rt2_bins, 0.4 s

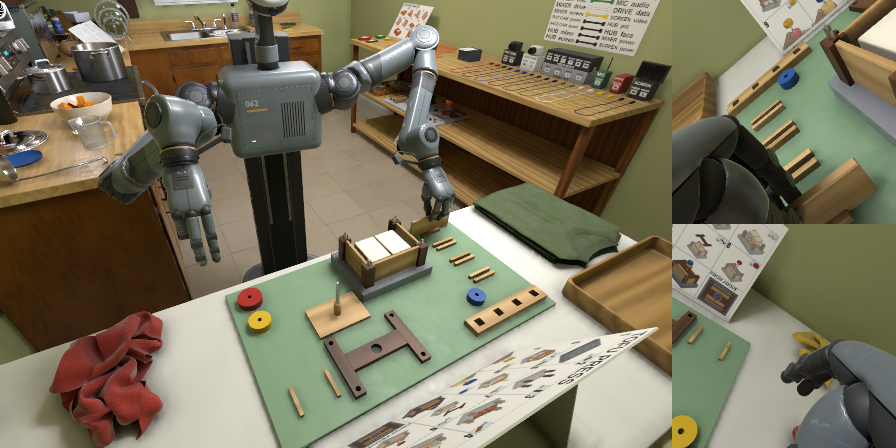R 590 -223 253, 0 0 -100, 100 0 0, 96, tips 16 -12 122, 29 106 123, 6 107 124, -13 40 66. L 448 372 75, 0 0 -100, -99 -17 0, 3, tips 17 -35 123, 24 -54 125, 6 -54 125, -13 -41 59. Camera 1155 -154 672, -76 25 -60, 31 95 0

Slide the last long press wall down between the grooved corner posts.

0 128 128 128 128 128 128 0 128 128 128 128 128 128 128 128 128 128 128 128 133 125 166 128 129 130 255 128 128 128 128 128 128 128 128 128 128 127 127
